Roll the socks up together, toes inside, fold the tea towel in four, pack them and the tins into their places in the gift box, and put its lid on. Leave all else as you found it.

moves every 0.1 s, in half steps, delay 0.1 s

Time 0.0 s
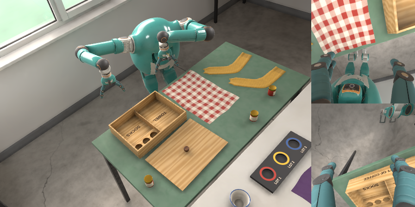C547 R388802566500600500593500536126t500425646i512574647m488574647e341758622 L479795608500600500407500464126t500575645i512426647m488426647e548752629

hold
B500501501
B501505502
B502510504
B503516506
B503520508
B504524510
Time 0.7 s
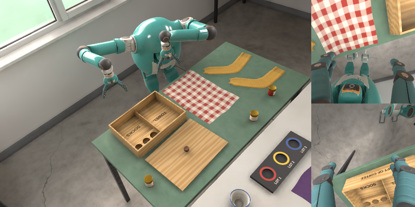C547 R393802566500600500593500537126t500425646i512574647m488574647e346758622 L483795609500600500407500462126t500575645i512426647m488426647e553752631

B504528512
B505531513
B505533513
B506535514
B506536515
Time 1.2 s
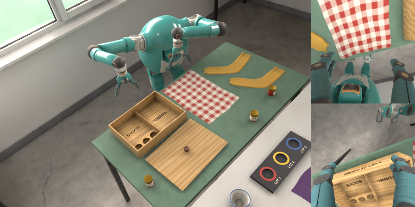C547 R415802567500600500591500541126t500425646i512574647m488574647e365758621 L503795614500600500409500458126t500575645i512426647m488426647e571752639

B505536515
B505536515
B505535514
B505533513
B505530512
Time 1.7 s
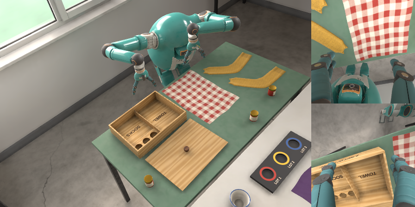C547 R440802569500600500589500546126t500425646i512574647m488574647e389758620 L525795621500600500411500454126t500575645i512426647m488426647e594752650

B505527511
B504523510
B503519508
B502515506
B502510504
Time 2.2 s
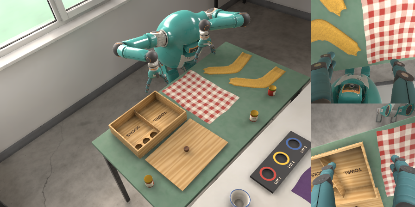C547 R462802572499600500587500550126t500425646i512574647m488574647e406758620 L545795627500600500414500450126t500575645i512426647m488426647e610752659

hold
hold
hold
hold
hold
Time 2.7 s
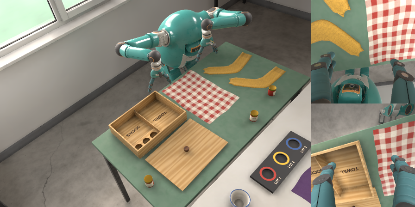C547 R464802573500600500587500550126t500425646i512574647m488574647e409758620 L547795628500600500414500449126t500575645i512426647m488426647e613752660

hold
hold
hold
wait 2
R500500500500498500500
R500500500500496500500
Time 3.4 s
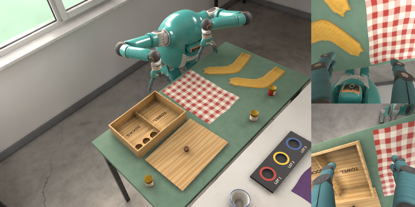C547 R465802573500600500587500550126t500425646i512574647m488574647e409758621 L547795628500600500414500449126t500575645i512426647m488426647e613752660

R500500500500494500500
R500502502500492500500
R500502502500492500500
R502502500500492500500
R502502500500490500500
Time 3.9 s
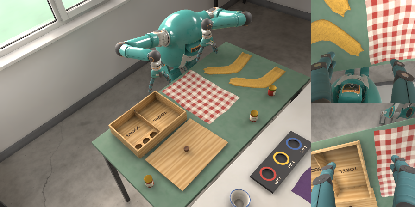C547 R465802573500600500584500554126t500425646i512574647m488574647e409758621 L547795628500600500414500449126t500575645i512426647m488426647e613752660

R502502500500488498500
R500502502500486498500e494510499
R500502502500484500500
R502502500498482500500
R504504501500482500500
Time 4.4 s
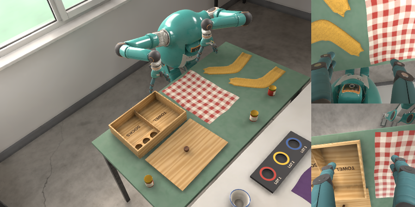C547 R465803573501600500576500565126t500425646i512574647m488574647e409759620 L547795628500600500414500449126t500575645i512426647m488426647e613752660

R504504501500482498500e499508496
R504504501500482498500
R504504501500480498500
R504506501500478500500e499510496
R506504501500476498500
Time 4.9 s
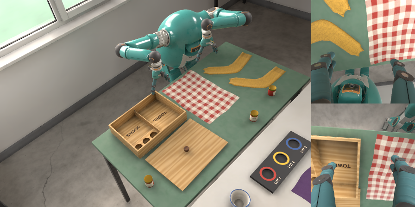C547 R466804573502600500564499577126t500425646i512574647m488574647e409760620 L547795628500600500414500449126t500575645i512426647m488426647e613752660

R508502502500476498500
R508504502500476498500e500510494
R510504501499474498500e502514490
R513504499499472498500e502514490
R512506501500472498500e504506493
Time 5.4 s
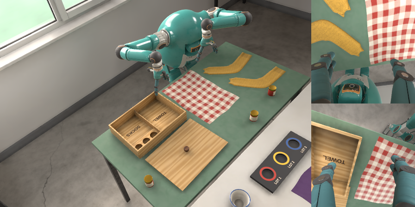C547 R468805574503600501544498590126t500425646i512574647m488574647e409763618 L547795628500600500414500449126t500575645i512426647m488426647e613752660

R512502501500472498500e504504493
R514502501500472498500e504506491
R514502501499470498500e506504491
R514502501499470498500e506506491
R516502502500470498500e507506489
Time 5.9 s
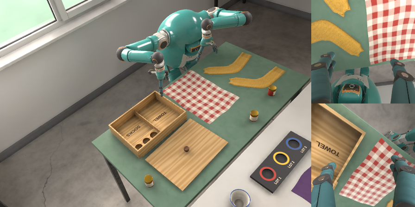C547 R472806574505600502518497598126t500425646i512574647m488574647e410764616 L547795628500600500414500449126t500575645i512426647m488426647e613752660

R518500502500470498500e509502488
R518500502498468500500e509502488
R518500502498470500500e509504488
R518498501499470498500e509500490
R518496502500470498500e511498488
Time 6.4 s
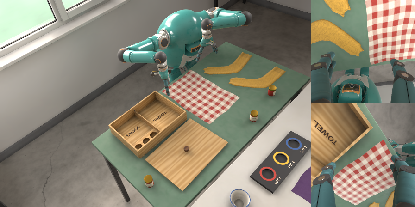C547 R476806575505600502491498600126t500425646i512574647m488574647e413765613 L547795628500600500414500449126t500575645i512426647m488426647e613752660

R518494502498470500500e511494490
R518496502498470500500e511494490
R516494504498470500500e510492492
R516494504498472500500e510492492
R516494504498472500500e510494492
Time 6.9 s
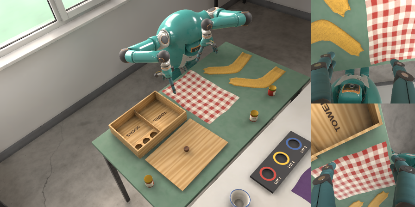C547 R481805576505600503460499592126t500425646i512574647m488574647e415764610 L547795628500600500414500449126t500575645i512426647m488426647e613752660

R516492504498472500500e510492492
R513492505500474502500e510492492
R511492505498476501500e510490494
R511494505498476501500e507492496
R512492503498476500500e507492496
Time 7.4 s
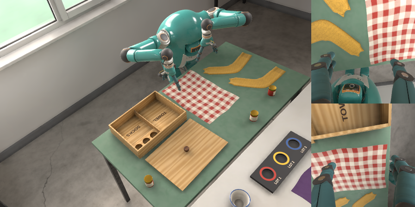C547 R485803577503600503438500579126t500425646i512574647m488574647e418762608 L547795628500600501414500449126t500575645i512426647m488426647e613752660

R509492504500478500500e507492496
R507492504500480502500e507488498
R507492504498482501500e507490498
R507492504498482501500e504490499
R505494503500484502500e504490499
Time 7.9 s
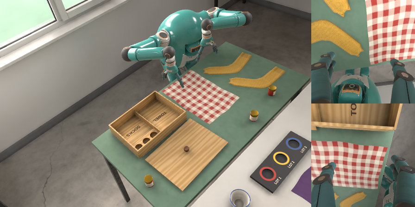C547 R488801578502600502424501564126t500425646i512574647m488574647e420759607 L547795628500600500414500449126t500575645i512426647m488426647e613752660

R505494503500486502500
R505494503498486501500
R503494503498488500500e501492502
R503496503500490500500
R502496500500492502500
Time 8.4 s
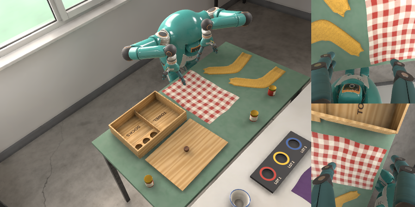C547 R489799579501600501415500553126t500425646i512574647m488574647e421757607 L547795628500600500414500449126t500575645i512426647m488426647e613752660

R502496500500494502500
R502498500500494500500e500494502
Re499492504
R500498500
hold
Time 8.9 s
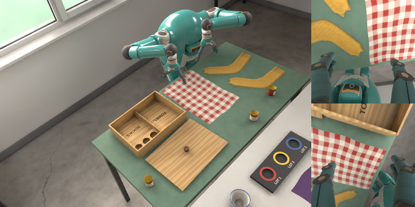C547 R489798579500600500412500548126t500425646i512574647m488574647e422756607 L547795628500600500414500449126t500575645i512426647m488426647e613752660

R500500500
hold
hold
R543504511500496500500t500504500i500496500m500496500 L553506495500498500500t500496500i500504500m500504500e540488531
R585508522500494500500t500512500i500488500m500488500 L607512492500496500500t500488500i500512500m500512500e575492556
R605510526500494502500 L630512492500496500500t500488500i500512500m500512500
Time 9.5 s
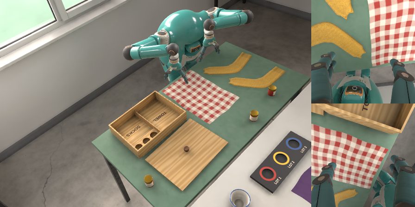C547 R495799581500600501411500547126t500427646i512571647m488571647e424756605 L555795628501600500415501448126t500573646i512428647m488428647e616751662

R601510525500496502500t500510499i500489499m500489499 L628514491500496500500t500490500i500511500m500511500
R597510524500494500500t500507499i500490499m500490499 L624512490500496500500t500493500i500511500m500511500
R596510526500494498500t500506500i500489500m500489500 L622514490500496498500t500494500i500511500m500511500
R598510527500494498500t500506500i500488500m500488500 L624514490500494498500t500494500i500511500m500511500
R599510525500494500500t500506500i500487500m500487500e593498476 L626514491t500494500i500511500m500511500
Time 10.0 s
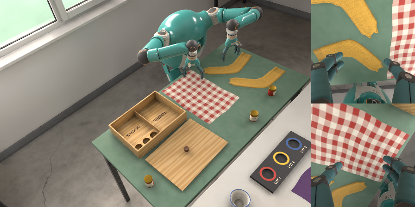C547 R523802588499600500409499542094t500442645i512553646m488553646e447757592 L590799626500600501417501445094t500558646i512447647m488447647e635756679

R599510525500494500500t500507500i500488500m500488500e595496483 L626512491500496498500t500493500i500511500m500511500
R599508525500494500500t500508500i500488500m500488500 L624512490500494498500t500492500i500511500m500511500
R599510525500496500500t500509500i500488500m500488500 L624514490t500491500i500512500m500512500
R599512525500496500500t500509500i500488500m500488500 L624516492499496498500t500491500i500512500m500512500
R599510525500494498500t500509500i500488500m500488500 L624512490499494498500t500491500i500512500m500512500e511504523
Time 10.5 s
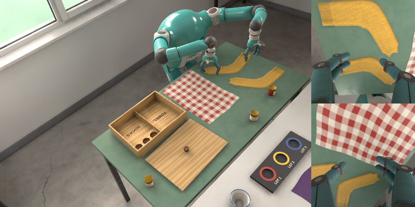C547 R550805596498600501407498537066t500453646i512536647m488536647e475757588 L624803624500600501419501441068t500547646i512463647m488463647e644761692

R598510527500494498500t500509500i500494500m500494500 L624512490t500492500i500511500m500511500
R596510526500494500500t500512500i500495500m500495500 L622512490500496500500t500489500i500506500m500506500
R597510524500494500500t500512500i500496500m500496500 L622514490500496498500t500488500i500505500m500505500
R599510525498494500500t500512500 L622514490499496498500t500488500
R591508523498494500500t500503499i500496499m500496499 L614514492499496498500t500497499i500505499m500505499
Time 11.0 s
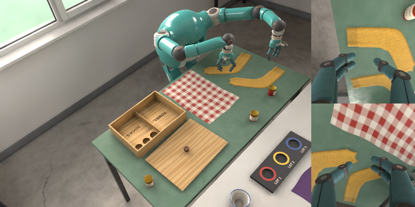C547 R577807603498600501405498532040t500468646i512526647m488526647e502759594 L659807622501600502422502438041t500532646i512475647m488475647e646763693

R556506514t500511497i500490498m500490498 L571508495t500489496i500510497m500510497e487496476
R517502504t500503500i500498500m500498500e514496510 Lt500496500i500500499m500500499
R498500500500500498500t500512497i500493498m500493498e496490499 Li500497500m500497500
Rt500499501i500505501m500505501e494492499
Rt500498501 L500504500t500501500i500497501m500497501
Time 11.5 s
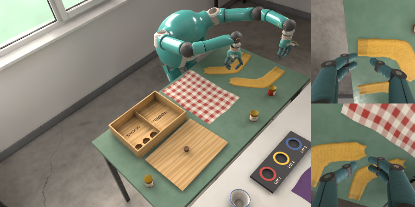C547 R587808606498600501405498530022t500479644i512519645m488519645e514759600 L671808621502600501423502437030t500525646i512478646m488478646e643763689

hold
hold
L499500498
L499500498
hold
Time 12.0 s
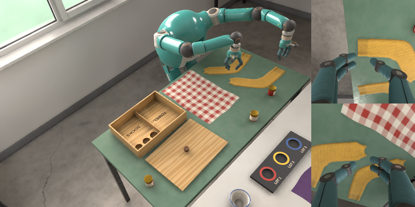C547 R587808606498600501405498530031t500475645i512524646m488524646e514759600 L671808621502600501423502437033t500525645i512476646m488476646e643763689

hold
R502540499 L504542501500498500500
R503582495 L507584504
R504600493500498500500 L511604505
R505590495 L509594504
R502570499 L505572505
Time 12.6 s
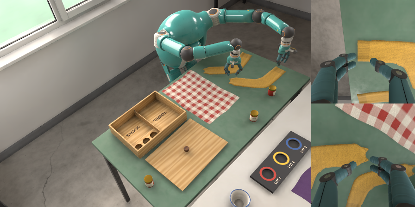C547 R588822605498600500404498529031t500475645i512524646m488524646e514766598 L673823622502600501423502436033t500525645i512476646m488476646e646770691

R500546500 L503548503
R500532500 L500534500
R500528500 L498528500
R500516500 L500516500
hold
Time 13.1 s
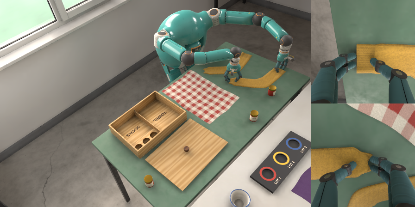C547 R588836604498600500404498529031t500476645i512524646m488524646e515773598 L673836622502600501423502436032t500525645i512476646m488476646e647776692

Rt500499501 L502508500t500501501
Lt500499501i500502500m500502500
Rt500502501i500497500m500497500 Lt500494499i500506499m500506499
R502508499t500508498i500493499m500493499 L500508500t500485495i500513496m500513496
R505510497t500518493i500485495m500485495 L499508498t500476490i500520493m500520493
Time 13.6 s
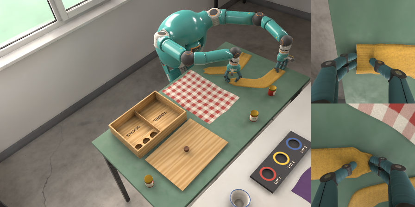C547 R588836604499600500404499529029t500476645i512523646m488523646e514773597 L673836622501600500423501436026t500522644i512479646m488479646e647776692

R505510497t500528487i500478492m500478492 L497506495t500476490i500520493m500520493
R505508497i500481493m500481493 L495502495i500515495m500515495
R507502498t500515494i500487496m500487496 L495498497t500489496m500510497
R507498498i500489497m500489497 L495500497t500489495i500512496m500511496
R507500498t500512495i500488496m500488496 L495500495t500487494i500513495m500512495
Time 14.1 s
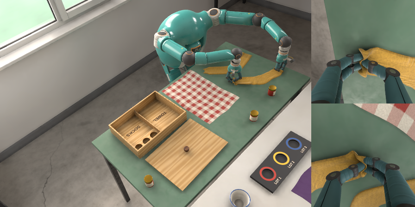C547 R590837604498600500404498529000t500495639i512508643m488508643e516774598 L672837621502600501423502436000t500505639i512491643m488492643e646777691

R509500498t500514494i500487495m500487495 L493502494
R509502498t500515493i500486494m500486494 L493502494t500485493i500514494m500513495
R507502498t500515492i500485493 L495502495m500514494
R507502498t500515492i500484493m500485493 L495502495t500485492i500515493
R507500496m500484493 L495500495t500484491i500516493m500515493
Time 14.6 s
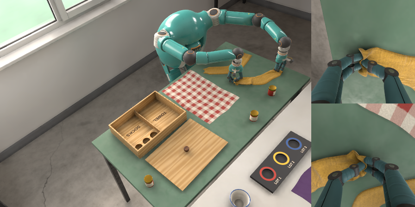C547 R592837603498600500404498529000t500496640i512509644m488508644e518774600 L670837620502600501423502436000t500505641i512491644m488492644e646777690

R507482487498500500500 L498482493498500500500
R504464476494500499500t500516491i500483493 L501462494494498500500
R503452472494500499500i500483492m500484492 L503450495494498500500i500517492m500516493
R502450474494500499500t500517490 L503448495494500499500
R502448476492500498500 L503446495494500499500
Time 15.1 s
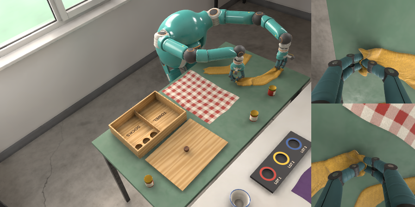C547 R593830599499600497404500529000t500495641i512508645m488507644e519771601 L670830618502600498424500435000t500505641i512492644m488493644e646774690

R502444478492500498500 L505442497492500498500t500483490
R500434484492500498500 L502432499490500498500
R499426489490500499500 L500426498490500498500
R500420492488500499500 L500422500490500499500
R500418494488500499500 L502418500488500499500
